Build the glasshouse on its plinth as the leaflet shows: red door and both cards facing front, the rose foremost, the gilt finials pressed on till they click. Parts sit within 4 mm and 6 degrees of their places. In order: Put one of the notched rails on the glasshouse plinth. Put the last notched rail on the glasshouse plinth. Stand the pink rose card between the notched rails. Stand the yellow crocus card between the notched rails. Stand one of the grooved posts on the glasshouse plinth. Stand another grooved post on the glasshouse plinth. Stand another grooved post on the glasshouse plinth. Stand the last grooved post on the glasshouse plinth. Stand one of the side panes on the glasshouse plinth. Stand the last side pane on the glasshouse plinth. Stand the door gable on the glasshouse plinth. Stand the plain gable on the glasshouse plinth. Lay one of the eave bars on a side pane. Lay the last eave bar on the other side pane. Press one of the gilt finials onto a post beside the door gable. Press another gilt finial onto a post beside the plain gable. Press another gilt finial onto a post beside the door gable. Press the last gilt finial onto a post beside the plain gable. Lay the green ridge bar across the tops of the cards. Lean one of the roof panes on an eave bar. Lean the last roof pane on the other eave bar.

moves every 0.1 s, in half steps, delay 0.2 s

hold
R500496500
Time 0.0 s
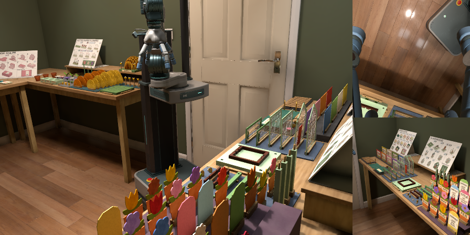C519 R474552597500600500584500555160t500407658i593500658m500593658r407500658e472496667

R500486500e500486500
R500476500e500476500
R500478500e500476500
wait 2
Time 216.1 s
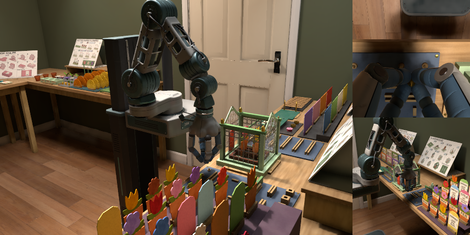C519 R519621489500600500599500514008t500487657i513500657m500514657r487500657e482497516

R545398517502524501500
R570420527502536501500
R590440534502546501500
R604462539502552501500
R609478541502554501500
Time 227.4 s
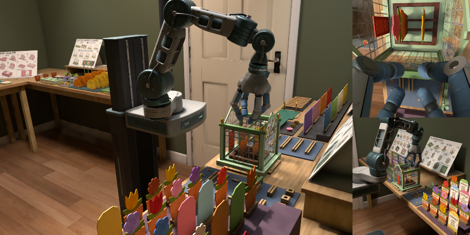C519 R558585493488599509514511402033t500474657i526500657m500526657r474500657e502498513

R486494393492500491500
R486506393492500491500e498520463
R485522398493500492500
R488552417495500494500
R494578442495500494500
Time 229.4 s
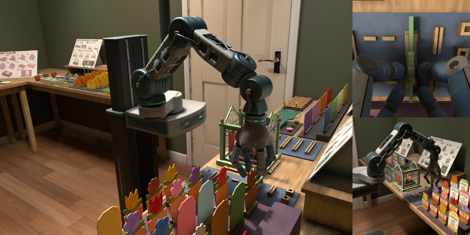C519 R552617452500600500514500401033t500474657i526500657m500526657r473500657e507512493

R500540500
R500526500
R500514500
hold
hold
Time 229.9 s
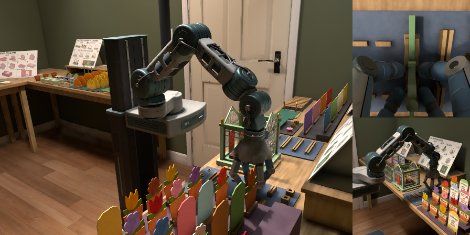C519 R552627452500600500514500401033t500474657i526500657m500526657r473500657e510518491

hold
Rt500503500i496500500m500496500r504500500
hold
Rt500503500i496500500m500496500r504500500
Rt500503500i496500500m500496500r504500500
Rt500503500i496500500m500496500r504500500
Rt500503500i496500500m500496500r504500500
Rt500503500i496500500m500496500r504500500
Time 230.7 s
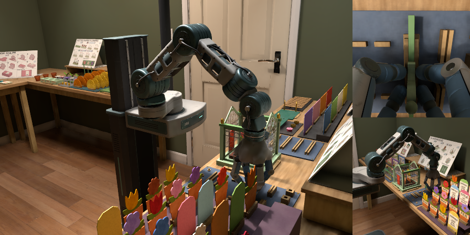C519 R552627452500600500514500401026t500477657i522500657m500522657r478500657e510518490

Rt500503500i496500500m500496500r502500500
Rt500504501i501500500m500501500r499500500
Rt500503499i493500497m500493497r507500497
Rt500511494i480500489m500480489r521500489
Rt500518488i468500480m500468480r532500480
Rt500520487i468500478m500467478r533500478
hold
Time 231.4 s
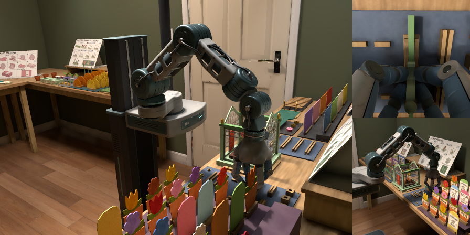C519 R552627452500600500514500401015t500482657i517500657m500517657r483500657e510518490

Rt500518489m500469478
hold
hold
R499478502
R499454502
R500424500
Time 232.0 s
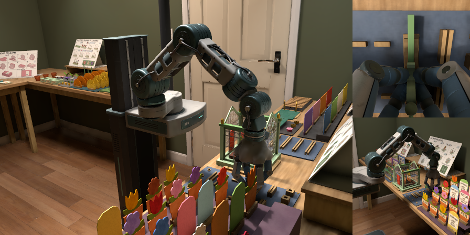C519 R552627452500600500514500401012t500484655i515500656m500516656r484500656e510518490

R500402500
R502388501500498500500
R501386508500494500500
R506390522502482501500
R509396540502470501500e474472538
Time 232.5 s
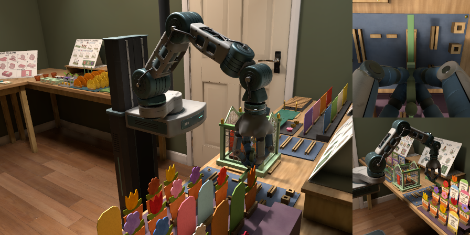C519 R552604452501600499515499401012t500484655i515500656m500516656r484500656e505509496

R514408564502454501500
R515424582499440502500
R521442597499428502500
R524458607502420501500
R521466610502418501500
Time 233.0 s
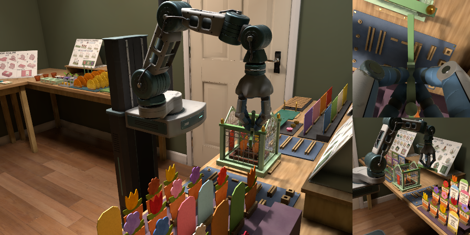C519 R555580467500600499551499414012t500484655i515500656m500516656r484500656e498500507

R521470610502418501500
R522470613502418501500
R523472611502418501500
R521482607502420501500
R518494597502426501500
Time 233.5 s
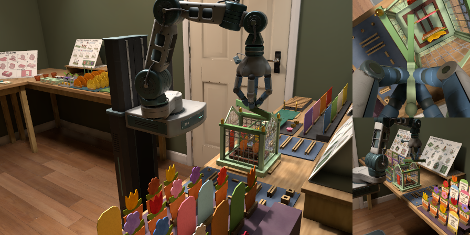C519 R561571495500600499596500470012t500484655i515500656m500516656r484500656e494495518

R514514564502452501500
R506530528500480500500
R501526506
R498510499
hold
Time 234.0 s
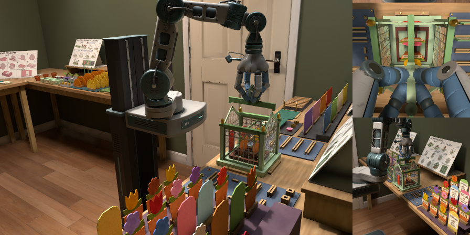C519 R565574512500600499599500514012t500484655i515500656m500516656r484500656e495494522

hold
hold
R500504500501500498500
R498508499
R498510499
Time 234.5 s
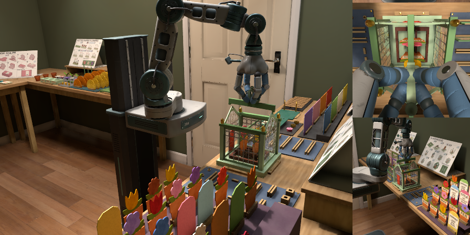C519 R564574512500600499599500514012t500484655i515500656m500516656r484500656e495494522

R500508500498500499500
R500506500
R500504500
R500504500
R502504501
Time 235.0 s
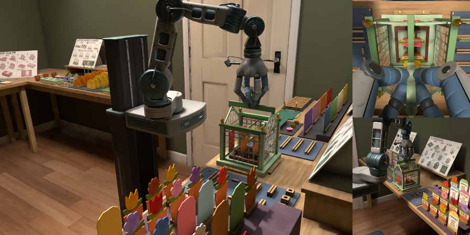C519 R564576512501600499599499514012t500484655i515500656m500516656r484500656e494494522

hold
R500502503
R502504504
R504504505
hold
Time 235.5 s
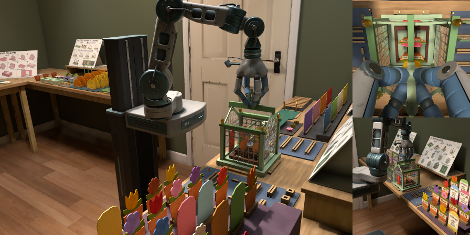C519 R564577512501600499599499514012t500484655i515500656m500516656r484500656e494494522

R502502501
hold
R498502499
R498502496
R496502495
R498504499
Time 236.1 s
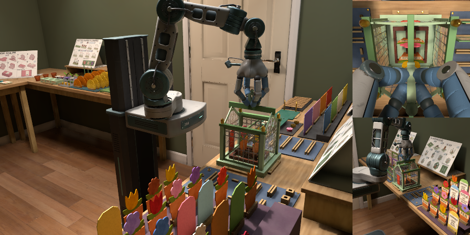C519 R565578513501600499599499514012t500484655i515500656m500516656r484500656e495494522

R502506501
R502506501
R500506500
Rt500517490i470501479m499469478r532501478
R500502500
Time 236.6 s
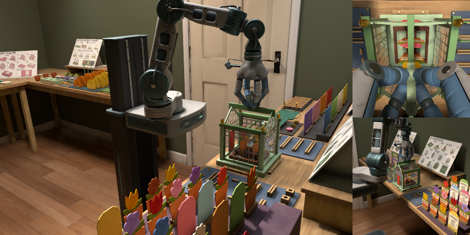C519 R565579512501600499599499514012t500484655i515500656m500516656r484500656e495494522

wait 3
Rt500509495i484501491m500483490r517501490
Rt500499500i499500500m500499500r501500500
Rt500498500i502500500m500502500r498500500
Rt500496500i504500500m500504500r496500500
Rt500494501i508500500m500508500r493500500
Rt500492501i509500500m500509500r492500500
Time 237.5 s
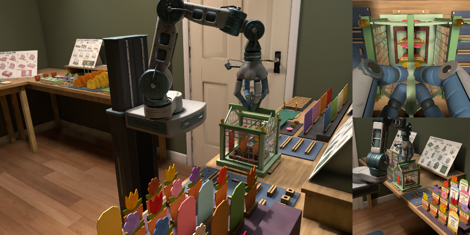C519 R565579512501600499599499514018t500481656i518500657m500518657r481500657e495494522

Rt500494501
Rt500498501i503500501m500503501
hold
hold
Rr500500501
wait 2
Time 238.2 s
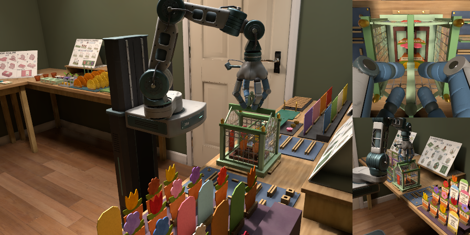C519 R565579512501600499599499514034t500474657i527500658m500527658r473500657e495494522

R500482500
R500460500
R500432500
R502414501
R502402504
R506404512
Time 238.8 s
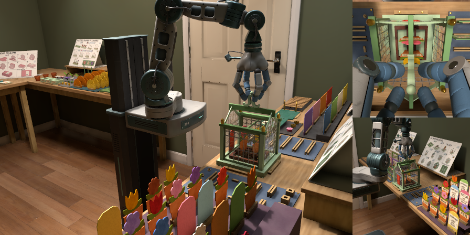C519 R565569512501600499599499514033t500474658i527500658m500527658r473500658e493494523

R520438536
R535484560
R542532570
R540562569502500501500
R535578562e541516512
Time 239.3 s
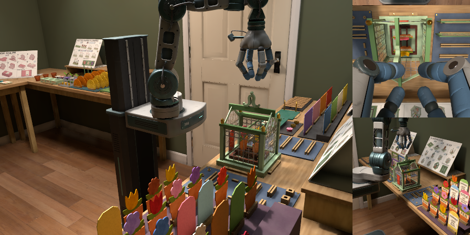C519 R570555521501600499599499514033t500474658i526500658m500527658r473500658e496493524

R535582562
R535582562
R535582562
R536582561
R534580561
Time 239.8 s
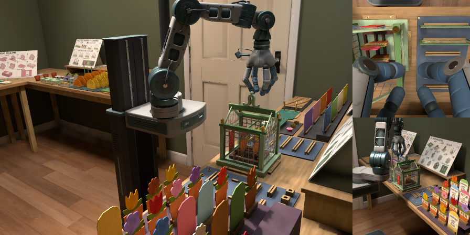C519 R579575537500600499599500514033t500474658i526500658m500527658r473500658e508496527

R535580562
R536580561
R533576558500500500500
R530570553
R524556541e539530525
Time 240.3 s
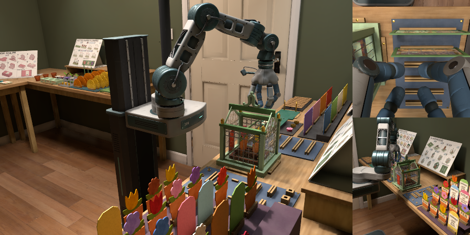C519 R589596553500600499599500514033t500474658i526500658m500527658r473500658e523502534

R518538529e527524518
R507518513e511514509
hold
hold
hold
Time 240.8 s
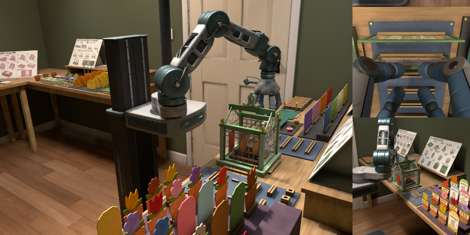C519 R594606561500600499599500514033t500474658i526500658m500527658r473500658e533508540

hold
R500516500502498501500
R500532500
R500546500
R500548500
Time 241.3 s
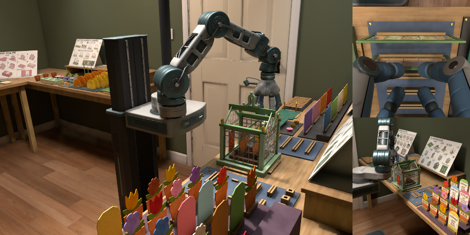C519 R593607561500600500599500514033t500474658i526500658m500527658r473500658e533509540

R498542499
R498530499
hold
R500504500
hold
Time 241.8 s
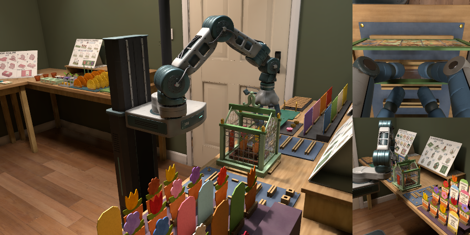C519 R593618561499600500599501515033t500474658i526500658m500527658r473500658e537513541

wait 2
Rt500505500i494500500m500494500r506500500
hold
Rt500505500i494500500m500494500r506500500
Rt500505500i494500500m500494500r506500500
Rt500505500i494500500m500494500r506500500
Rt500505500i494500500m500494500r506500500
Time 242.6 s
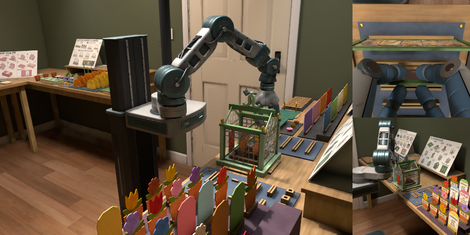C519 R593619561500600500599500515025t500478658i522500658m500522658r478500658e537513541

Rt500505500i494500500m500494500r506500500
Rt500505500i494500500m500494500r506500500
Rt500506499i494500499m500493499r506500499
Rt500505497i492500495m500491495r508500495
Rt500513492i479500486m500479486r521500486
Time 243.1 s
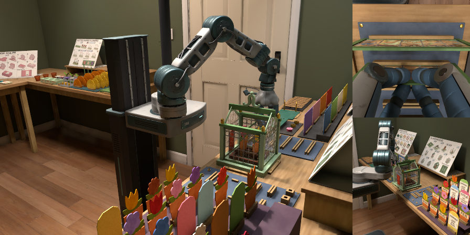C519 R593618561500600500599500515010t500485658i514500658m500514658r486500658e537513541

Rt500520486i468500477m500468476r532500477
Rt500521486i467500476m500467475r533500476
Ri468500476
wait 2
R500480500
R500454500
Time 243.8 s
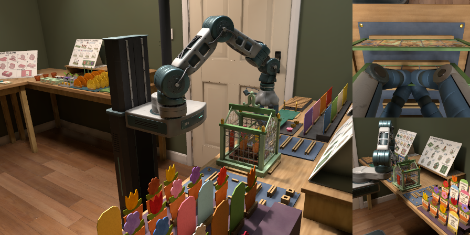C519 R593619561500600500599500515003t500489656i511500657m500511657r489500657e537513541

R500426500
R498406499500502500500
R498392493499508502500
R495390484499520502500
R490394467500538500500
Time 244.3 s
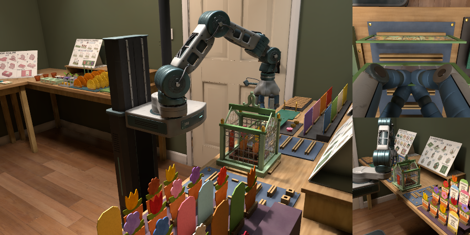C519 R593607561500600500599500515003t500489656i511500657m500511657r489500657e532507539

R482400451500556500500e454478472
R476408436499572502500
R472418428499584502500
R469422426500590500500
R463424424500592500500
